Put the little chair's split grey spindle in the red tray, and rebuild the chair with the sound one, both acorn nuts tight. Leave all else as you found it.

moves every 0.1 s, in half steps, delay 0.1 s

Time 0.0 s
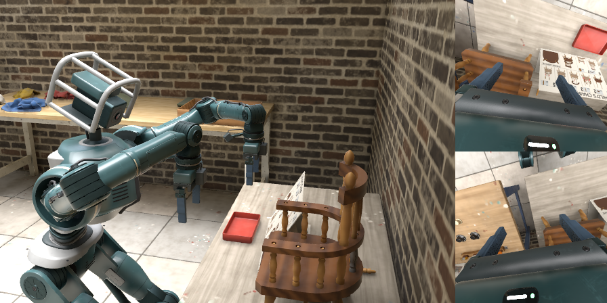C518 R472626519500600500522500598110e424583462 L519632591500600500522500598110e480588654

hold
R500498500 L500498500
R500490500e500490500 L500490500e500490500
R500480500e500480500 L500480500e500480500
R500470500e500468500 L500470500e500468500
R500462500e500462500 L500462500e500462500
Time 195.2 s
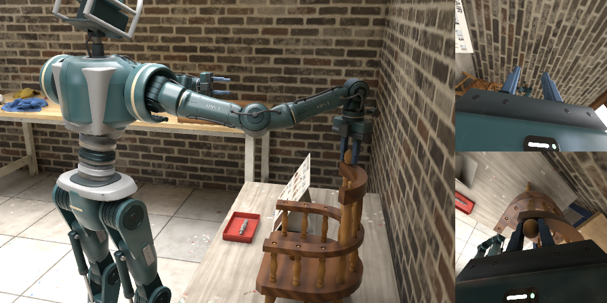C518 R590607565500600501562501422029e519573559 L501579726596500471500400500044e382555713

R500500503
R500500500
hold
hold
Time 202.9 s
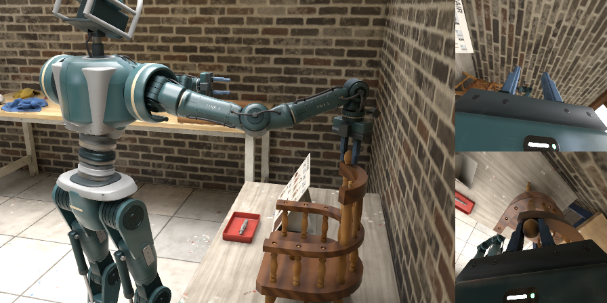C518 R590607565500600501563501422029e519573559 L501579726596500471500400500044e382555713

R500498503502450499500
R501498504502404499500
R501498504500380500500
R501500502500376500500
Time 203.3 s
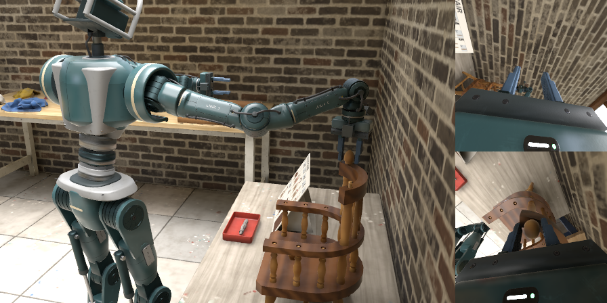C518 R591607566500600501590500457040e518573559 L501579726596500471500400500044e382555713

R500500500500376500500
R500500500500376500500
R500500500500374500500
R500500500500374500500
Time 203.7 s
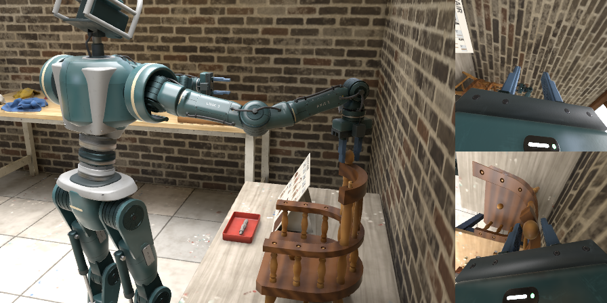C518 R591607566500600501590500544040e518571557 L501579726596500471500400500044e382555713

R500500500500374500500
R500500500500376500500
R499500498500376500500
R499500498500376500500
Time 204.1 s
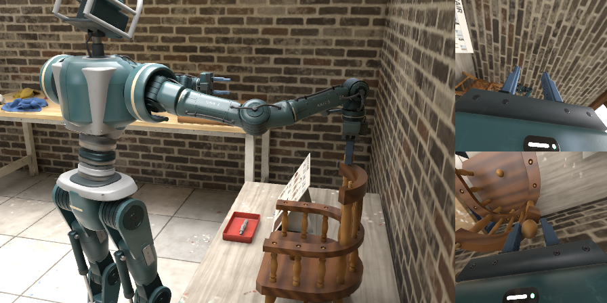C518 R591607566500600501522499598040e518570556 L501579726596500471500400500044e382555713

R500500500500374500500
R500500500500374500500
R500500500500376500500
R500500500500374500500
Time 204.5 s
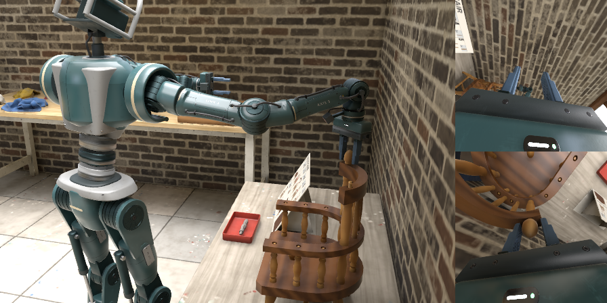C518 R590607566500600501437499578040e518569554 L501579726596500471500400500044e382555713

R500500500500374500500
R500500500500376500500
R500500500500376500500
R500500500500374500500
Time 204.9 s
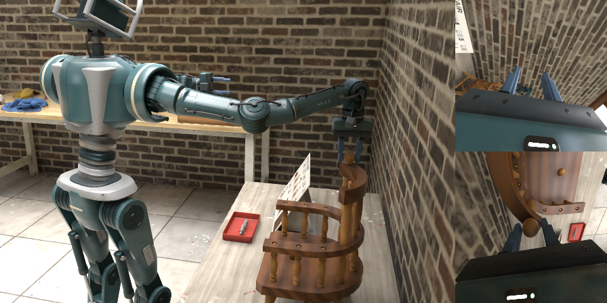C518 R590607566500600501400500499040e518568554 L501579726596500471500400500044e382555713

R502500499500374500500
R502500499500374500500
R500500500500376500500
R500500500500384500500
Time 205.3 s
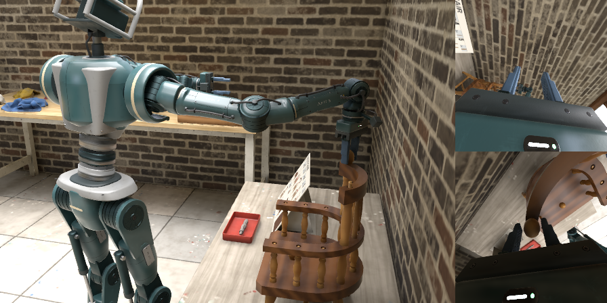C518 R591607566500600501447501415040e518567553 L501579726596500471500400500044e382555713

R500500500502424499500
R500500500502470499500
R500500500
hold
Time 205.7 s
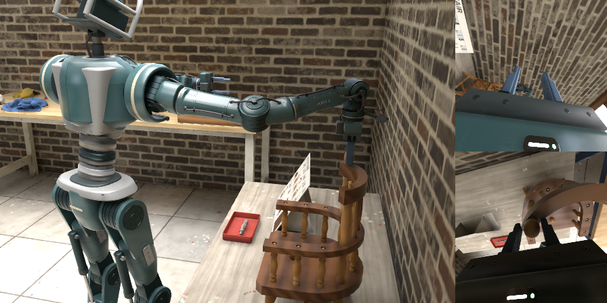C518 R590607566500600502479502402040e518566552 L501579726596500471500400500044e382555713

hold
hold
R500500500500500500460
hold
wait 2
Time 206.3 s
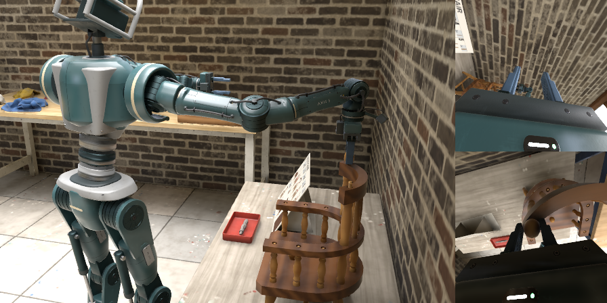C518 R590607565500600501478501402030e518566552 L501579726596500471500400500044e382555713

hold
hold
R500500503500526500500
R500500503500574500500
R501500504500612500500e501498502
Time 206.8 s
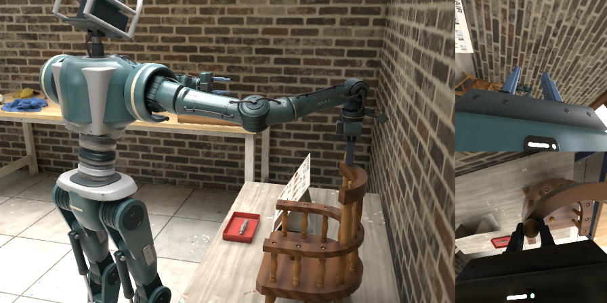C518 R590607565500600502472502404029e518566552 L501579726596500471500400500044e382555713

R501500504500624500500
R501500504500626500500
R500500503500626500500
R501500504501626502500
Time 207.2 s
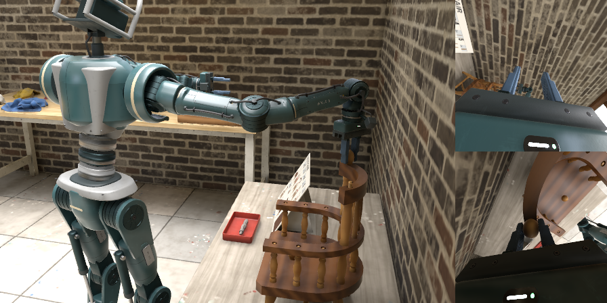C518 R590607565500600501410501456029e518566552 L501579726596500471500400500044e382555713

R501500504501626502500
R501500504500626500500
R500500503500626500500
R500500503502626499500
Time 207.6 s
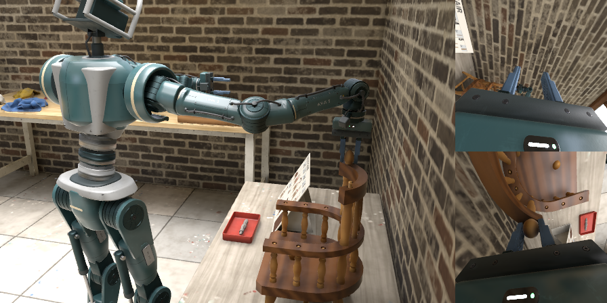C518 R591607565500600501415499552029e518568554 L501579726596500471500400500044e382555713

R501500504502626499500
R500498506500626500500
R500498506500626500500
R500498506500628500500e500502503
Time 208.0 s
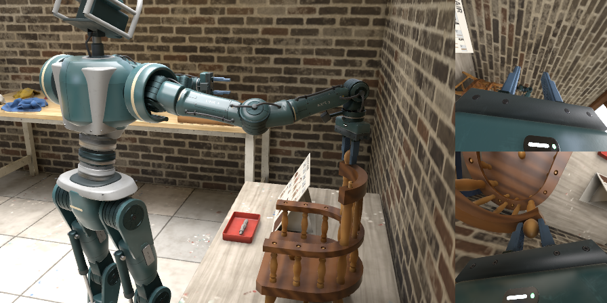C518 R591607565500600501487499599029e518569555 L501579726596500471500400500044e382555713

R500498506502628499500
R500498506502626499500
R500498506502626499500
R500498506502626499500
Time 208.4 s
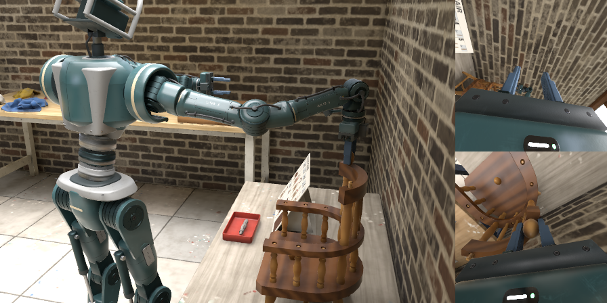C518 R591607565500600501561499579029e518570555 L501579726596500471500400500044e382555713

R500498506502628499500
R500498506502628499500
R501498507502628499500
R501498504502628499500
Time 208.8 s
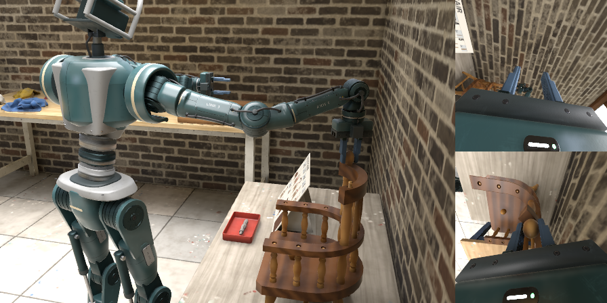C518 R590607565500600501600500502029e518572557 L501579726596500471500400500044e382555713

R500498500503628500500
R497498500501602502500
R496498501500556500500
hold
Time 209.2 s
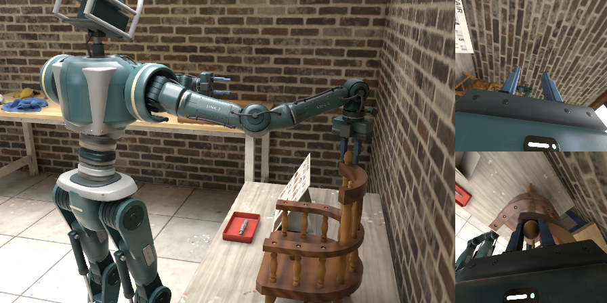C518 R591607566500600502568501427030e519573560 L501579726596500471500400500044e382555713

hold
hold
R498498501500500500500
hold
hold
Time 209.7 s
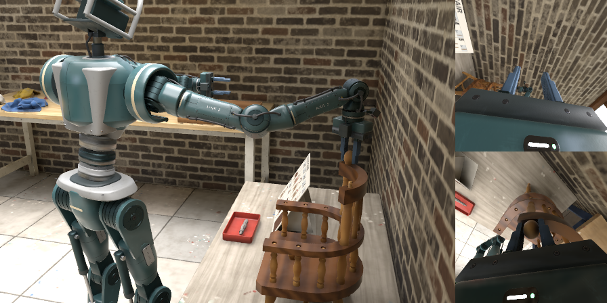C518 R591607565501600501563500422029e519574560 L501579726596500471500400500044e382555713

hold
R500500500
hold
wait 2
R500500500500500500517
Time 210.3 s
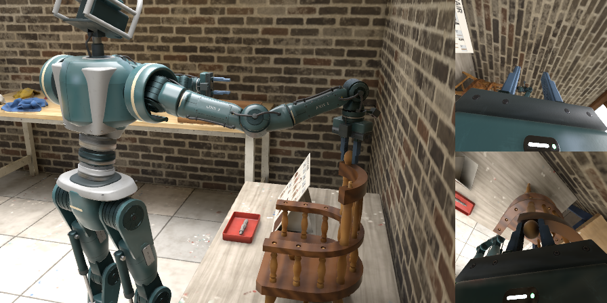C518 R591607565501600501563500422029e519574560 L501579726596500471500400500044e382555713

hold
hold
hold
R498498501500490500500
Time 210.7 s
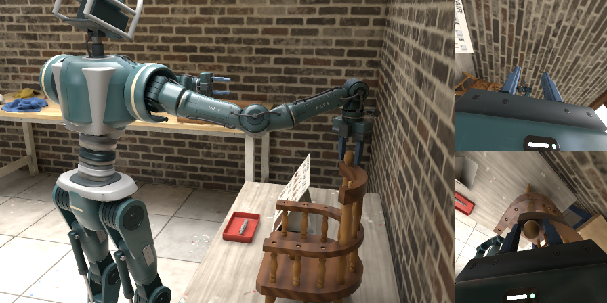C518 R591607565501600501563500422046e519574560 L501579726596500471500400500044e382555713

R497488503500450503500
R497478503498410501500
R498464501500388500500
R495454497500384500504
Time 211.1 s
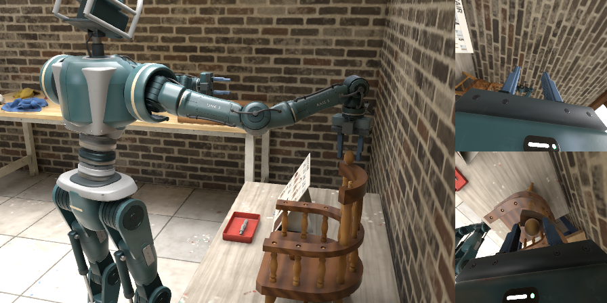C518 R591604566500600501590500456046e519572560 L501579726596500471500400500044e382555713

R483452493500384500500
R472460490500390500500
R468476488500414500500e485498449
R468488488500440500500e480496443
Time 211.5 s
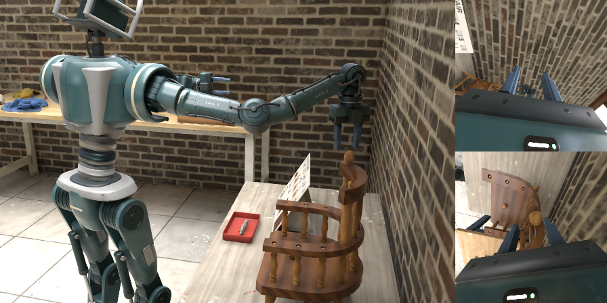C518 R587595564501600501594499534050e518569555 L501579726596500471500400500044e382555713

R470494490500454500500e479498449
R469494492501456502500e480496456
R469496492500456503500e480498462
R469496492498460501500e484498466
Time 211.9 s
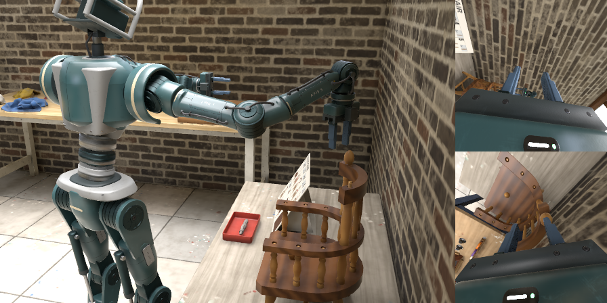C518 R580594562501600501577499564050e514568544 L501579726596500471500400500044e382555713

R469500492500464500500e481504466
R472502493501466502500e479500467
R471504491500466503500e482498470
R471502491498466501500e479500470
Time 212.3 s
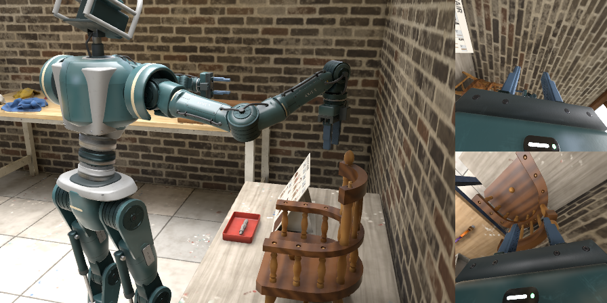C518 R574594560500600501557499582050e510569537 L501579726596500471500400500044e382555713

R469504492500466500500e481504472
R468506491500462500500e476506470
R453524483500434503500e464522462
R438544478500404503500e449540454
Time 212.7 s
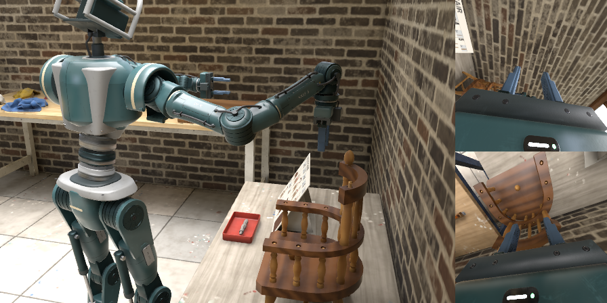C518 R568594558501600501532499595050e505570531 L501579726596500471500400500044e382555713

R439566476500386503500e446546457
R451580484500382500500e446542462
R464594489500384500500e451534468
R474600491501384502500e456526474
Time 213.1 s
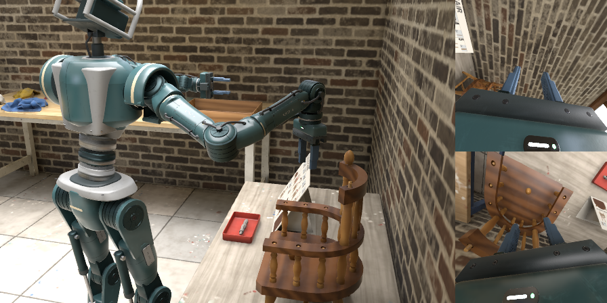C518 R556609554501600500454500589050e495578523 L501579726596500471500400500044e382555713

R479602492500384503500e464524484
R482604495500384500500
R483606496500382500500
R486604496500384500500e479526497
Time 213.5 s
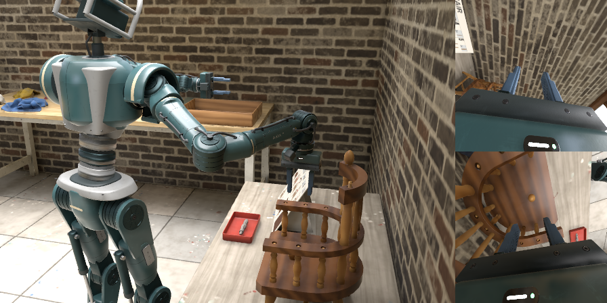C518 R552630552500600500403500526050e487583518 L501579726596500471500400500044e382555713

R492604497501382502500e486526502
R496602498503384500500e495516504
R496594498500382500500e505500503
R497584500502384499500e512494505
